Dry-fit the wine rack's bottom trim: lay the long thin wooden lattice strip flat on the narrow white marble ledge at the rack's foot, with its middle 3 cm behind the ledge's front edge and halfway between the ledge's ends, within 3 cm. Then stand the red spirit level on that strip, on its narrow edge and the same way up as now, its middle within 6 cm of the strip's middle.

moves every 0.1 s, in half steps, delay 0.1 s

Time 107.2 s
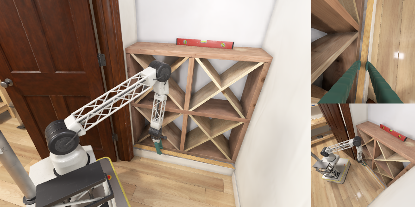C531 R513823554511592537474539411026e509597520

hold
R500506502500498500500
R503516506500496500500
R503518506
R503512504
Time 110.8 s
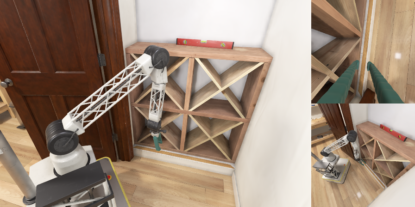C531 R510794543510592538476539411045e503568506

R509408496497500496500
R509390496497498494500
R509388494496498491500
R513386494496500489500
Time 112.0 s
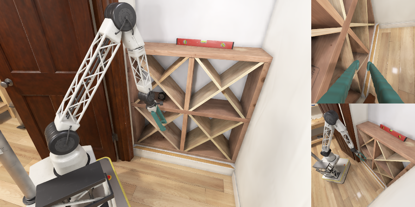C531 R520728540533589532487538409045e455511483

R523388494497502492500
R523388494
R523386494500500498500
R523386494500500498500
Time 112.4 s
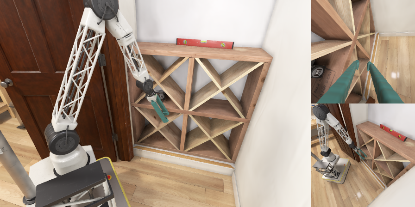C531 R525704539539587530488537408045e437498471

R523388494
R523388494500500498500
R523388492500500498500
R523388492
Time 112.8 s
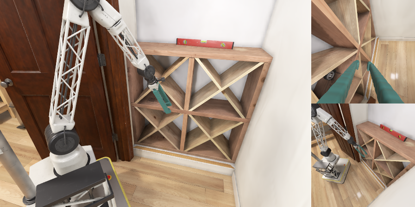C531 R529680538540587530489537408045e422489458

R525388493500500502500
R525388493501500506500
R524388496502500510500
R522388496504502513500
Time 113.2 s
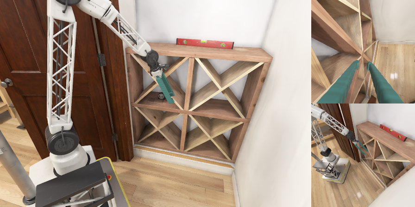C531 R534656536538587530488537408045e411484447

R522388496505502517500
R522390498506502519500
R524390498506502519500
R524390498506502519500
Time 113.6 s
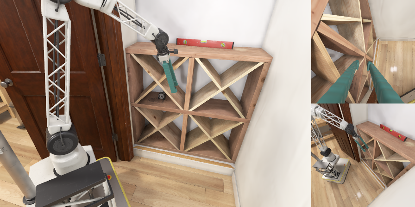C531 R538633535528590533482538409045e409483442

R524392498505502517500
R524392498503502516500
R522390498503502516500
R524390498502502512500
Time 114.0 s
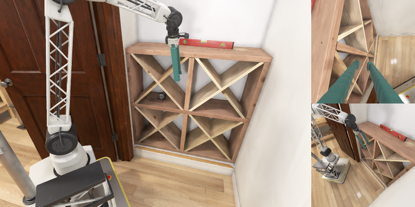C531 R544606535515592535476538411045e415484442

R526390497503502508500
R526392497
R526392497500502502500
R527392503500502500500
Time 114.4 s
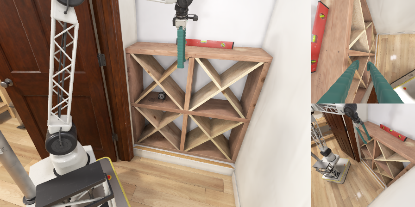C531 R548585534511593536473538411045e419486442

R530394511500502500500
R539402525502504500500
R546410542504504499500
R552430566506504499500
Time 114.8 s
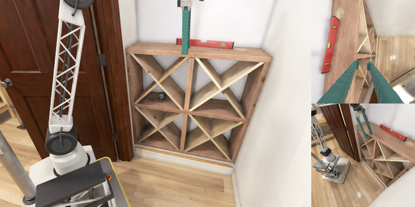C531 R554562536512593536471537412045e427488446

R558450583506504499500
R560474595506504497500
R561490601508504497500
R560500605509506496500
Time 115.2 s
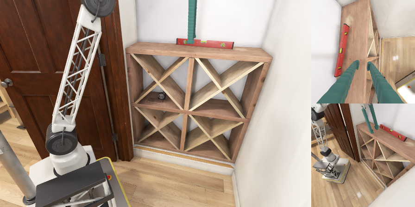C531 R566550554514592537469540414045e447499461

R560506605509506496500
R558506607509504496500
R558508605509504496500
R555508600509504496500
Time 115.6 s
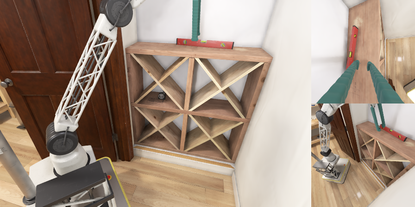C531 R577549572516590540467543416045e459508471

R551506590510504498500
R542506574508504499500
R530508552506502499500
R515500528
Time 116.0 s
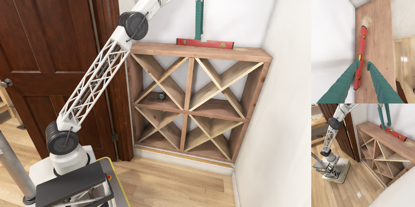C531 R586551590519589542465546419045e474525486

R508500511504500499500
hold
hold
hold
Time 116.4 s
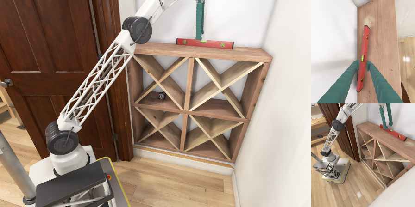C531 R588551594519588544465548420045e477528489

hold
hold
R500498502
R500496500
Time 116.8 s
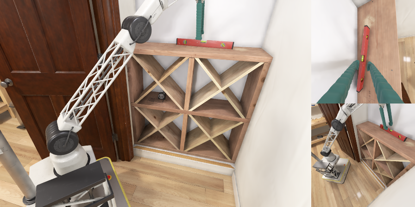C531 R588551594519588544465548420045e477528488

hold
hold
hold
R503510508
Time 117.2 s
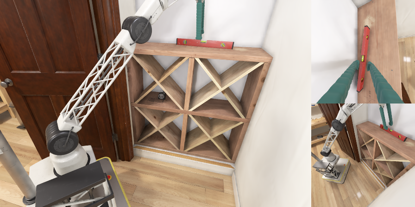C531 R588551594519588544465548420045e477528489

R509524515498500500500
R514540524
R516546530498500500500
R511538525
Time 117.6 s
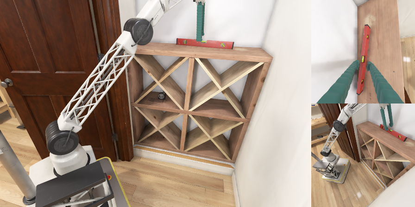C531 R590556597519588543465547419045e479531491

R510536521
R506526513
R506522511
R501512506
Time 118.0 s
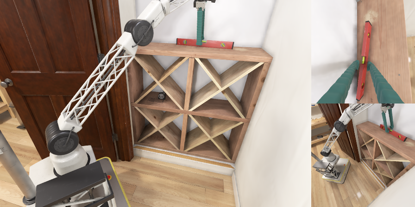C531 R592563601519588543465547419045e479532493

hold
R500498500
R500498500500500500460
R500498500500500500460
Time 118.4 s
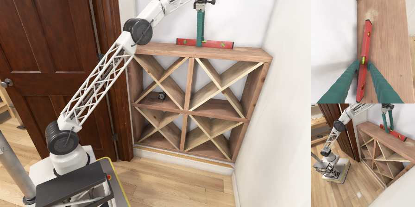C531 R593565602519588543465547419045e478531493

R500498498500500500460
hold
R498500500500500500463
R498500500
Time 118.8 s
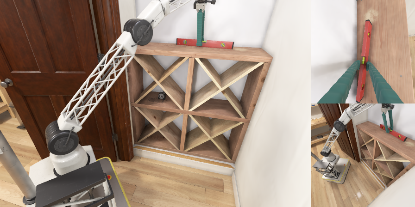C531 R593565602519588543465547419031e478532493

hold
hold
hold
R503506504
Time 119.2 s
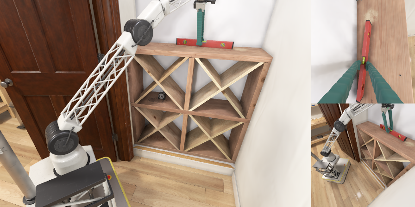C531 R592564602519588543465547419027e479532493

R503504504
R502498500
R501486492
R496474476
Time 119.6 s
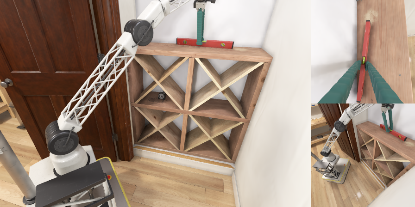C531 R592563602519588543465547419022e479533493

R489464463
R487466464
R491478473
R495490485
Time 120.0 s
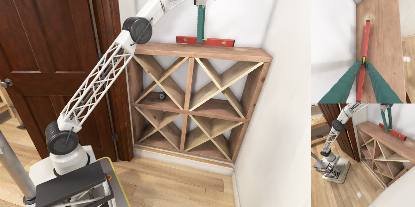C531 R591558595518588544465547419022e476527488

hold
hold
R498496498
hold
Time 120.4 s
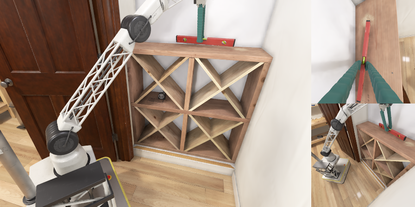C531 R590558594519588543465547419022e476527487

hold
hold
R493496481
R483494460498498500500
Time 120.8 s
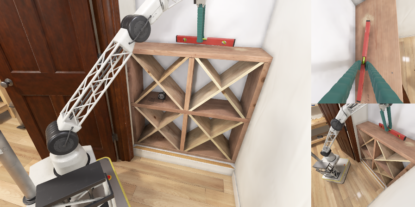C531 R590558594518588543465547419022e476527487

R469488430496496499500
R462492411492494499500
R453490397492494501500
R453490395490494502500
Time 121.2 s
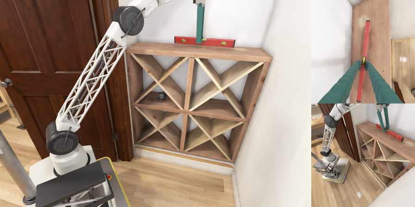C531 R585557581517589542467545417022e466515477

R452490393490492502500
R452492393488492502500
R452496393489494504500
R451504397489494504500
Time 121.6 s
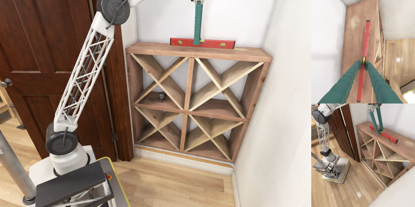C531 R575556559513591539472541413022e453502462

R452524405488494502500
R453550419488494502500
R458576445490496502500
R466596470490498502500
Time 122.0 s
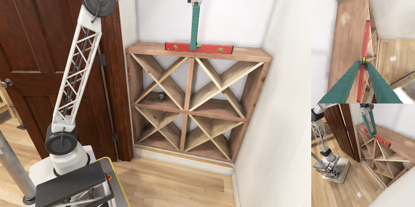C531 R565562539510593534475536410022e441494452

R474606490490500502500
R480610502492500501500
R481608506494500501500
R480608504494500501500
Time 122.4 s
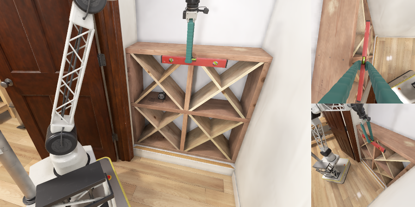C531 R560584536508595529475531408022e434491450

R478608504494500501500
R479608506494500501500
R481608506
R483608505496500503500
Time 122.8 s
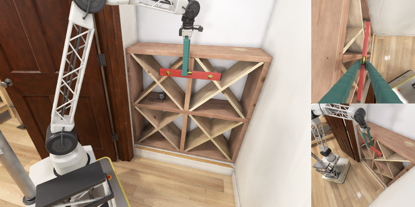C531 R555608537508596526475527407022e433491452

R484610503496500503500
R487610504496500501500
R487610504496500499500
R488608502
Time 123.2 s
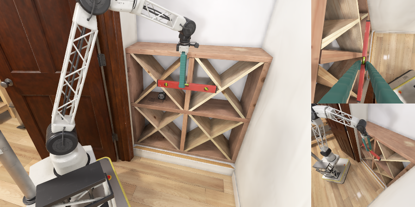C531 R552633538506597523475524406022e437493455

R492610501498500500500
R496610499
R498610498
R498610498499500496500
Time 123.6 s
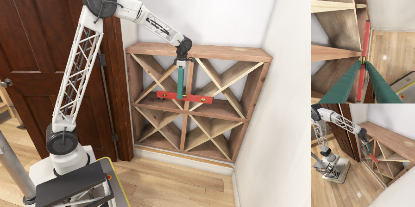C531 R551657539506597522475523406022e443497460

R500610500497500494500
R500610500497500492500
R500612500496500491500
R498610500498500490500
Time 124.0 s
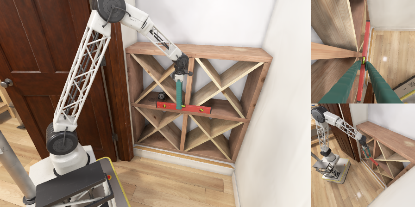C531 R551681539509597521476522406022e451502465

R498610500498500488500
R500610498496500489500
R498610500496500491500
R498610500496500491500
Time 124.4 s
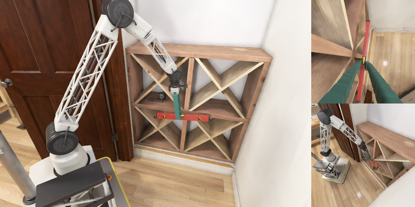C531 R551705539518597519477523405022e458509473

R500612500496500491500
R500612500499500492500
R500612502499500496500
R500612500499500496500
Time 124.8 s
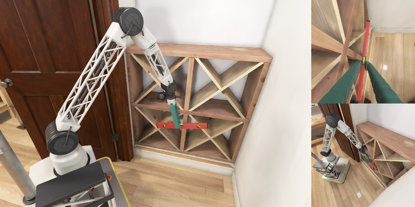C531 R551730539524596517479522405021e469519484

R500612500
R498612500
R498612500500500502500
R500608500501500504500
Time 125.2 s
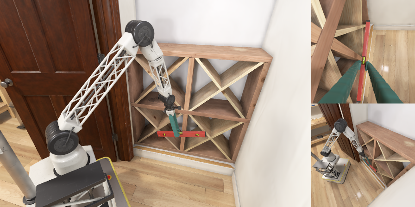C531 R551754539525595517479522405021e482535493

R500592500501500504500
R500574502503500506500
R501564504503500506500
R500564502503500506500
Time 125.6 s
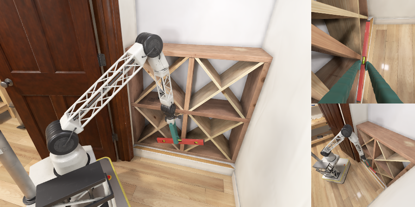C531 R551775539522596517479522405021e494551500

R503562504503500506500
R505556505503500508500
R503560508501500508500
R506564511503500508500
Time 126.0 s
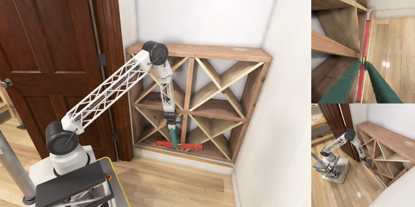C531 R550789540517597518477522405021e502563502

R506570513503500508500
R509568515503500508500
R509568515501500508500
R511562514503500508500
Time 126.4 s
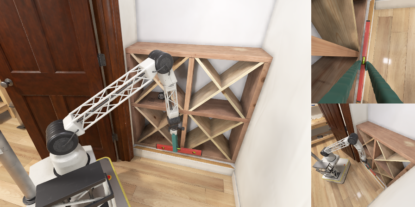C531 R551805542511597520476522405021e510578503

R510546512503500506500
R508532511
hold
R505500503500502498500
